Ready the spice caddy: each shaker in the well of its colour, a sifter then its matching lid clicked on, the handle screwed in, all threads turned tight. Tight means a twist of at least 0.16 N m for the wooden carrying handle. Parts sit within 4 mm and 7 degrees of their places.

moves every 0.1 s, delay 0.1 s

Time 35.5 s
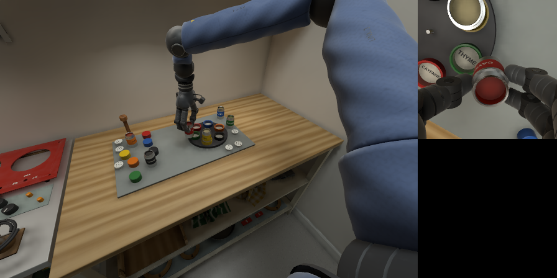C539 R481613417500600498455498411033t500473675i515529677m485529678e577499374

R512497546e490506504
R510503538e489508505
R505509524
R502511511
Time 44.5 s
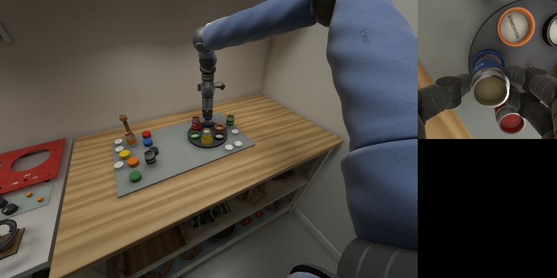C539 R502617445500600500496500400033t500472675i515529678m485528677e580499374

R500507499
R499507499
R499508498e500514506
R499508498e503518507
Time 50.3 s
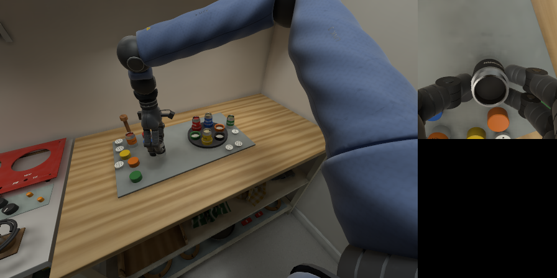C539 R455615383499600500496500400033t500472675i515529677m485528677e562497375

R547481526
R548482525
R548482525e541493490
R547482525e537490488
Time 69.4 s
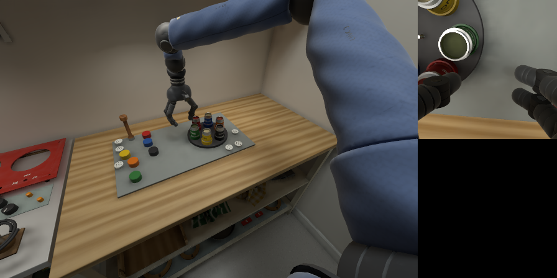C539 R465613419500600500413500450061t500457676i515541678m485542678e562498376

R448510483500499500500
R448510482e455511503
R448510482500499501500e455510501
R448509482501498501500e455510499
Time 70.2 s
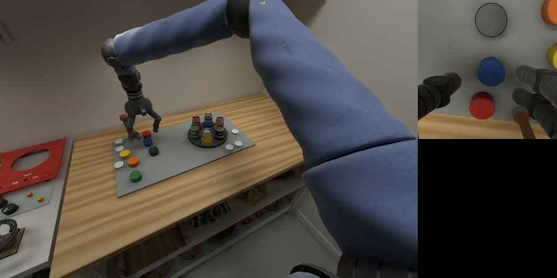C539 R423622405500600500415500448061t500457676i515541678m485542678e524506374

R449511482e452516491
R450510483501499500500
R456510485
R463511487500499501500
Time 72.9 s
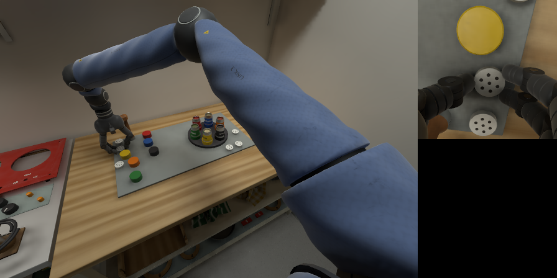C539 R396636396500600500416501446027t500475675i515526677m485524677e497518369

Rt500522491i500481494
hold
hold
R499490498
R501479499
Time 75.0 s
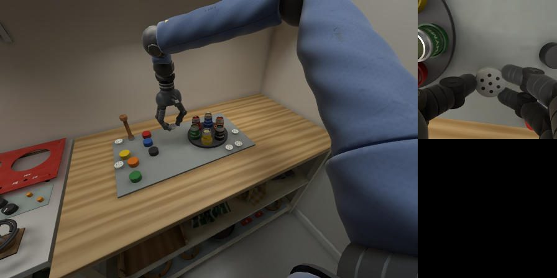C539 R466613414500600500416500446025t500477675i515525677m485524677e567498375

R545493510e536499495
R538496508e529501496
R525501505e519503499
R514505502
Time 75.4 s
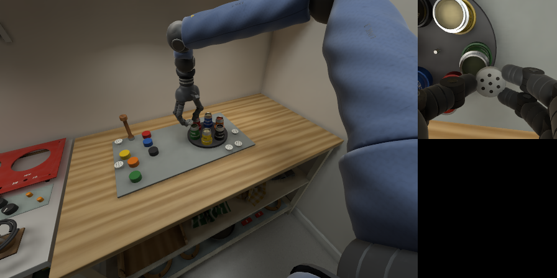C539 R483611418499600500416499446025t500477675i515525677m485524677e580497373

R506504500
hold
hold
hold
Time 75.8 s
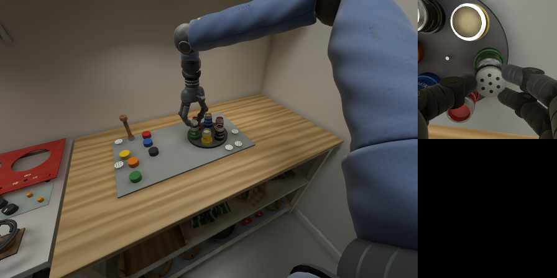C539 R486613418500600500416500446025t500477675i515525677m485524677e581498373

R500499499
hold
R499500500499500500500
R499502500496500501500
R499505500495500502500
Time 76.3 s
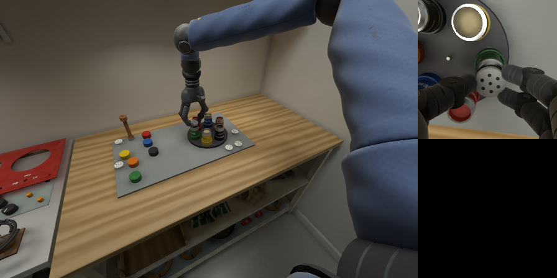C539 R486613419500600499416499446025t500477675i515525677m485524677e581499374

R500507500496500501500
R500507499t500521493i500480493
R499507498
R499506498
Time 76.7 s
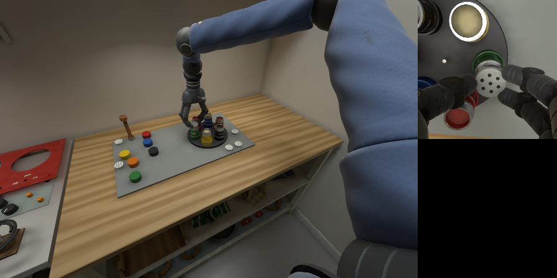C539 R486616419499600494416496446025t500477675i515525677m485524677e581501375

R499508499
R499509499
Rt500522491i500482494
R500505499
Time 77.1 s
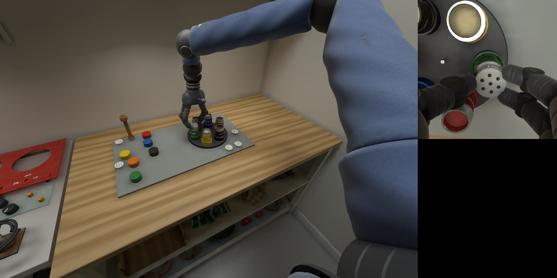C539 R485617420499600494416496446025t500477675i515525677m485524677e580502376

R500501499
R500498499
hold
hold
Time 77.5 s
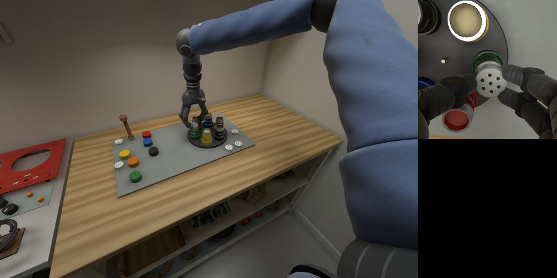C539 R486617419499600494416496446025t500477675i515526677m485524677e581502375

hold
R499498498t500511496i500491497m500491497
Rt500501500i500499500m500499500
R499497498t500499500i500501500m500501500
R500494498t500498500i500503500m500503500
R503488497501500500500t500497500i500503500m500503500
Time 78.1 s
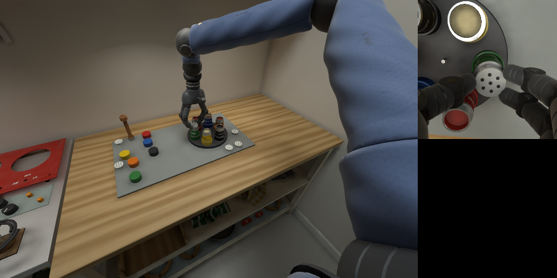C539 R486616419499600494416496446029t500475676i515528678m485526677e581501375

R508483495502499500500t500491500i500508500m500508500e509490493
R519484489502494500500t500484500i500513500m500514500
R531488484502490500500i500511500
R537493482501486500500t500491500m500508500
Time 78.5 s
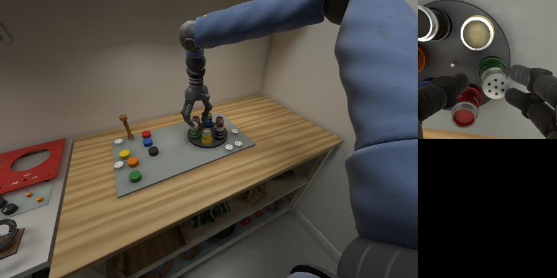C539 R494610415499600497420497440054t500461676i515539678m485538677e590496371

R539496482501484500500t500496501m500504501
R538498481501484500500e537497486
R537498481502484500500e536496484
R538498480502483499500
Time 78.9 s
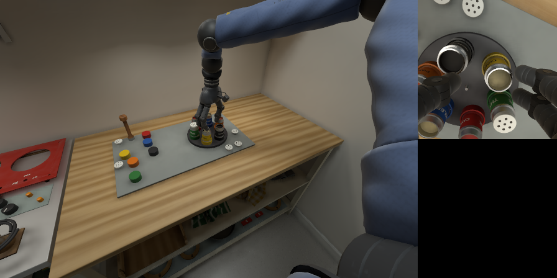C539 R510610408499600499436499423061t500457677i515541678m485542678e606494364

R538499481501484499500
R536506482500484499500
R531516484500484499500
R521527488500484499500e519513497
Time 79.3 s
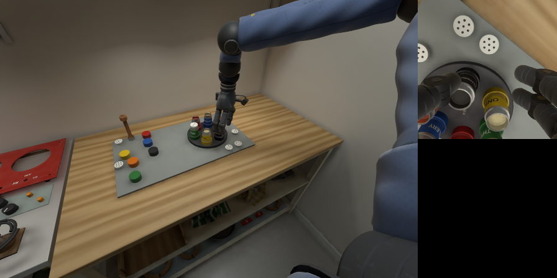C539 R524613402500600500456500410061t500457677i515541678m485542678e620497359

R513534493500485500500e509516503
R505534496500486500500
R501530498500488500500
R499522499500492500500
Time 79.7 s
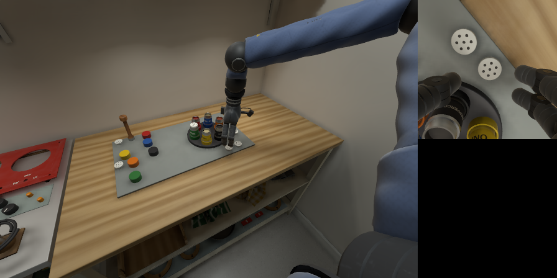C539 R528628400500600500477500403061t500457677i515541678m485542678e622502361

R499516498e501516507
R500507499501499500500e504514504
hold
R499498499
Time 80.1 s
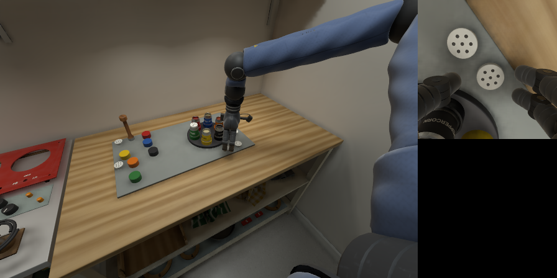C539 R528632400500600500479500402061t500457677i515541678m485542678e622507362

hold
hold
hold
R499499498
hold
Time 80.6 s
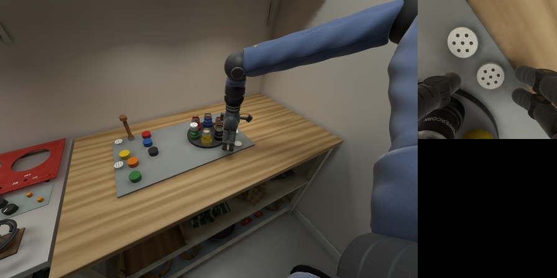C539 R528632400500600500479500402061t500457677i515541678m485542678e622507362

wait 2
R499503498t500509500i500492500m500491500
R499507498t500512500i500488500m500488500
R500510499t500512500m500488500
R500510499t500513500i500488501m500487500
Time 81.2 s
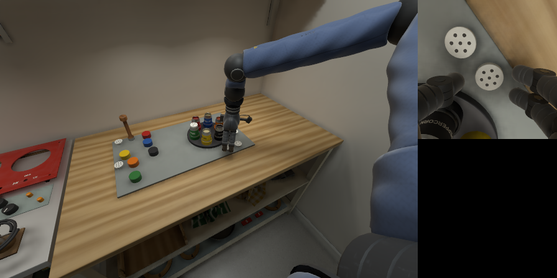C539 R528634400500600500479500402045t500466677i515533678m485534678e622508363

R500508498t500501500i500497501m500497500
R499504498500500500500t500507498i500495499m500494499
R499501499t500516494i500487496m500487496
Rt500526490i500481493m500480493
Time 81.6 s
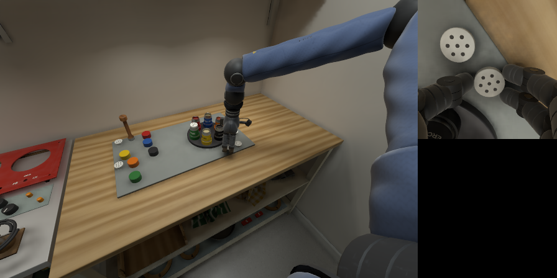C539 R528637400500600500479500402030t500473676i515526678m485526678e621510364

Rt500524491i500481494m500479493
Rt500522491
hold
hold
R500492499
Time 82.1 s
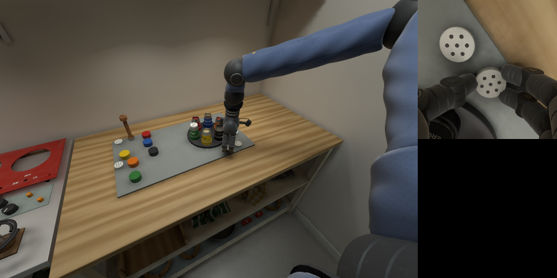C539 R528637400500600500479500402025t500477675i515525677m485524678e622510364

R499482499500501500500
R498468500500503500500e502485492
R497458502500505500500e500480491
R494453507500506499500e497478492
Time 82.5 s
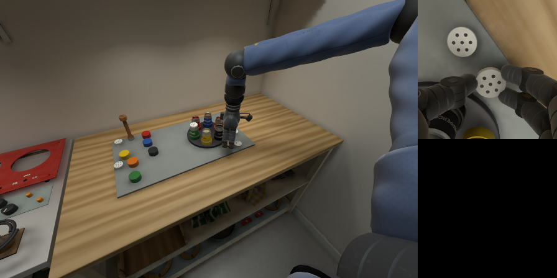C539 R527626400499600500475500403025t500477675i515525678m485524678e622504361

R491454513500506499500e491481496
R485463523500506500500e482485502
R481474530500506500500
R479488531500506499500
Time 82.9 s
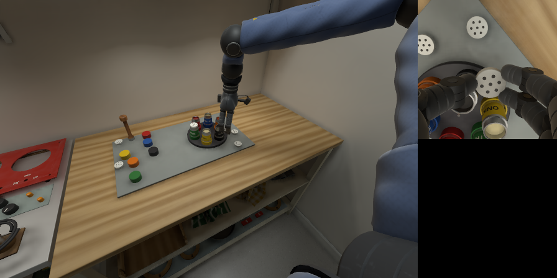C539 R521610411499600500466500406025t500477675i515525678m485524678e616497361

R482498526500505499500
R488505517
R493507509501501500500
R497504502
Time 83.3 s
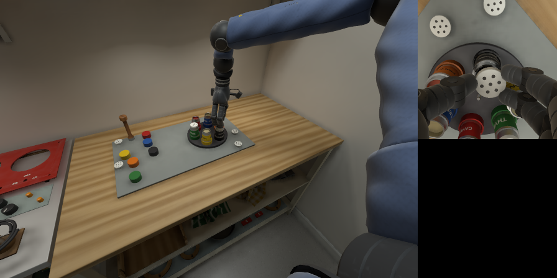C539 R517612417500600499462499407025t500477675i515525678m485524678e608498365

hold
hold
R499501499
R499504499
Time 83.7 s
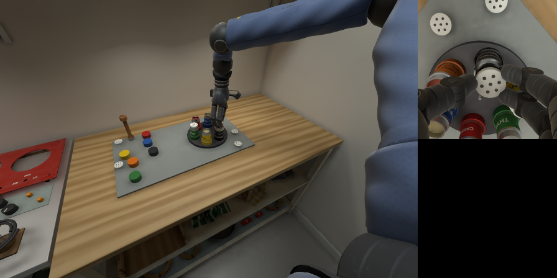C539 R517613418500600500462500407025t500477675i515525678m485524678e608498366

R500506499
R499507499e500504502
R499507499e500504502
R499506498e500505502
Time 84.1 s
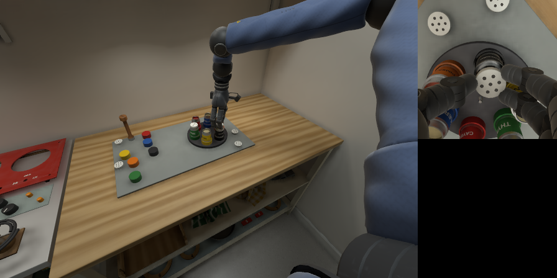C539 R517616418500600500462500407025t500477675i515525677m485524677e607499366

R500506498e501505502
R500509499
R500509499500500500500
R499507499
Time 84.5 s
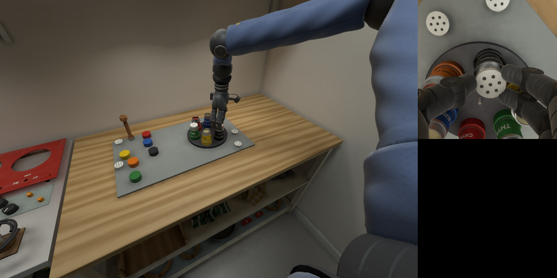C539 R517617418500600500462500407024t500477675i515524677m485524677e607500367

R499503499
R499499499
R500498499
hold
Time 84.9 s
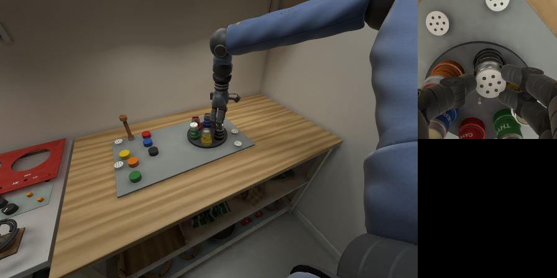C539 R517616418500600500463500407025t500477675i515524677m485524677e608499366

hold
R499498498t500517494i500486496m500486496
Rt500506498i500495499m500495499
R499497499t500499500i500501500m500501500
R500495499t500498500i500502500m500502500
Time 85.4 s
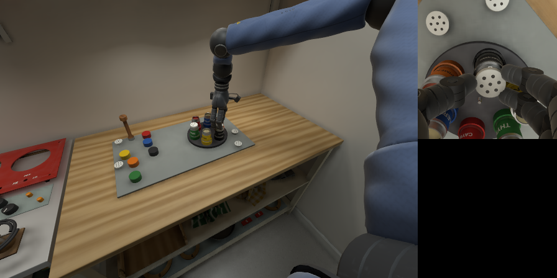C539 R517616418500600500462500407028t500475676i515526678m485526678e608499366

R503491497t500497500i500503500m500503500
R509489494t500497500i500504500m500504500
R520499488t500487500i500512500m500512500
R531514483t500485500i500513500m500514500
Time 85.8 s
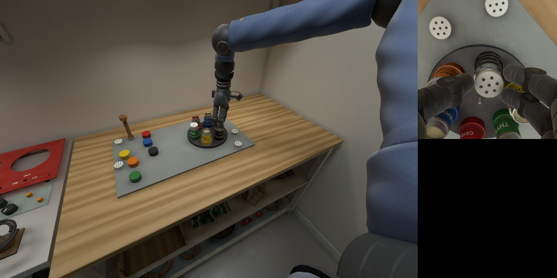C539 R521614416500600500462500407037t500470676i515530678m485530678e613499364

R537524481i500511500m500511500e535517490
R536527482t500493500e534517489
R530525484
R524522486
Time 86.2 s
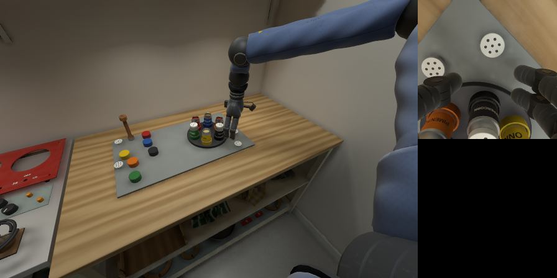C539 R535625409500600500462500407060t500458676i515541678m485541678e626505359

R516517490
R509514494
R503508497
hold
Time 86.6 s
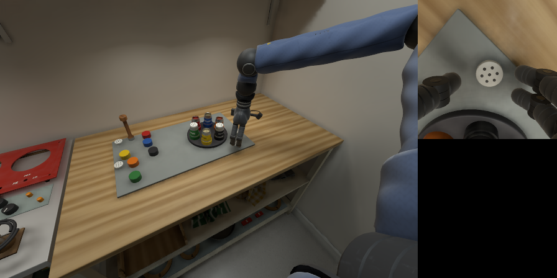C539 R540632406500600500462500407061t500457676i515541678m485541678e630510358

hold
hold
hold
R500503499t500503500i500496500m500496500
R500507499t500511500i500488500m500488500
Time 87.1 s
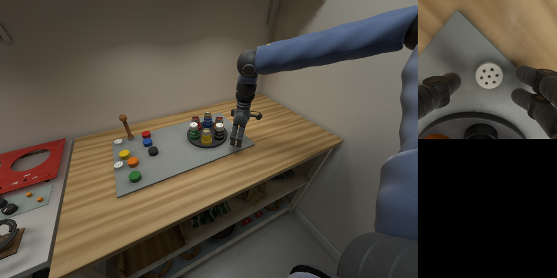C539 R540632407500600500462500407060t500458676i515541678m485541678e630510359

R500510498m500488500
R500510498t500511500i500488500m500488500
R500508498t500511500i500489500m500489500e500504502
R499504499t500502500i500499500m500498500
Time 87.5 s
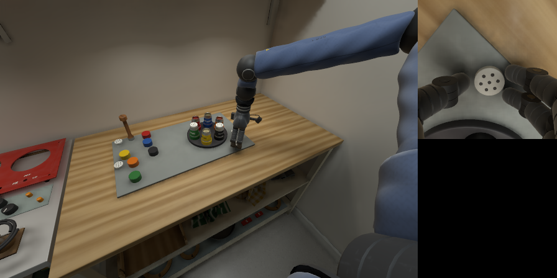C539 R541637406500600500462500407033t500471676i515527678m485527678e630512360

Rt500509498i500493498m500492498
R499501499t500518493i500486495m500485495
Rt500524490i500481493m500480493
Rt500522491i500483494
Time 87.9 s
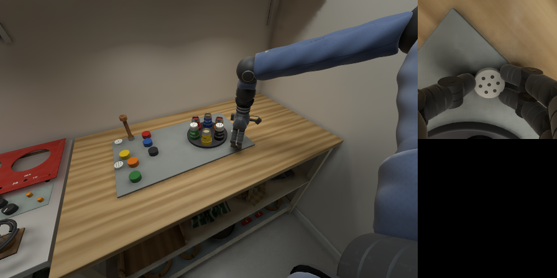C539 R540637406500600500463500407025t500476675i515523677m485524677e630512360

Rt500521492m500480493
Ri500483494
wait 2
R498490499
R495478500
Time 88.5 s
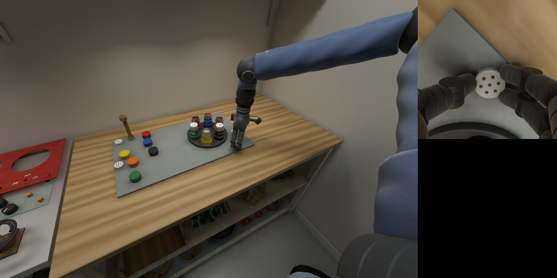C539 R540637406500600500463500407025t500476675i515523677m485524677e630511360

R488464500
R482455500e488478498
R477451500e484474498
R473451501e480474500
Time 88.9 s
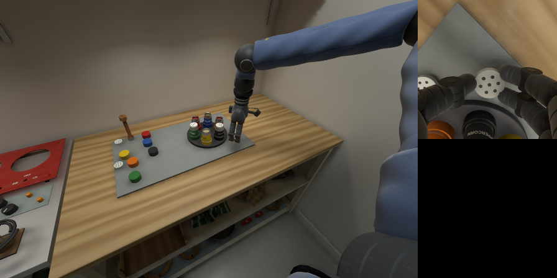C539 R535622407500600500462500407025t500476675i515523677m485524677e626502358

R465460501e472479506
R457470503e464482511
R450483503e458489516
R448494503e456495518
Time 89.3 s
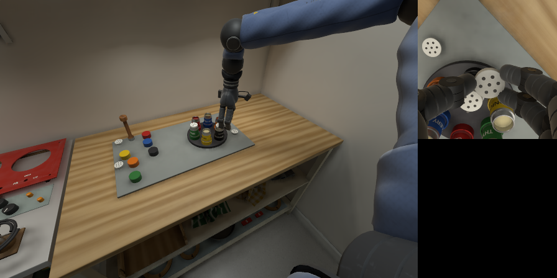C539 R520607408500600500462500407025t500476675i515523677m485524677e612494362

R452504501e460500517
R462509501
R477512500
R489512499
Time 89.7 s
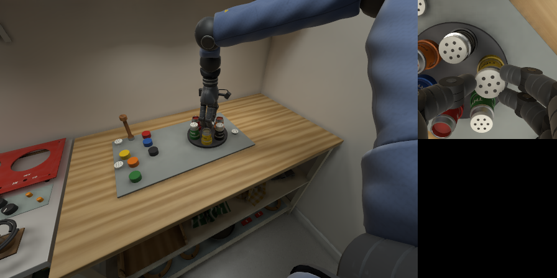C539 R502609409501600500462500407025t500476675i515523677m485524677e598494367

R497508498
hold
hold
hold
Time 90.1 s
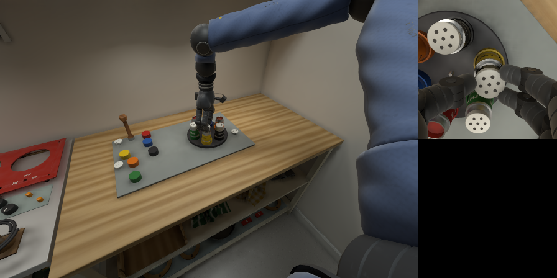C539 R501612409500600500462500407025t500476675i515523677m485524677e597496368

R500502499
R500505498
R500507498
R499507499
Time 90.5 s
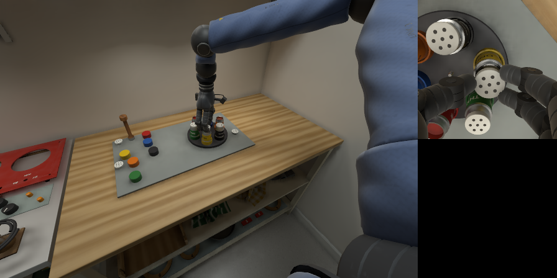C539 R501614409500600500462500407025t500476675i515523677m485524677e597497369

R499507499
R499506498
R499506498
R499509499
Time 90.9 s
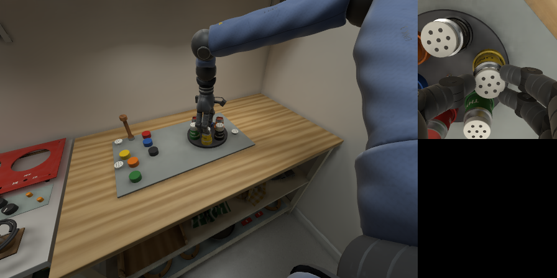C539 R501616409500600500462500407025t500476675i515523677m485523677e597498370

R500509499
R500507499
R500503499
R500499499e500499500
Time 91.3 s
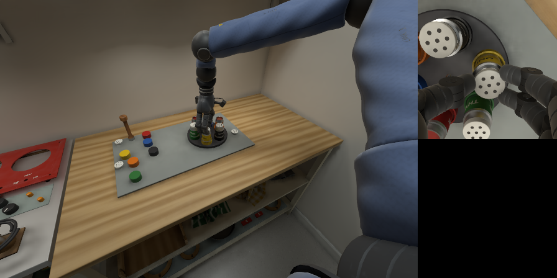C539 R501617409500600500462500407024t500476675i515523676m485523677e597499370

R499499499e500497499
hold
hold
hold
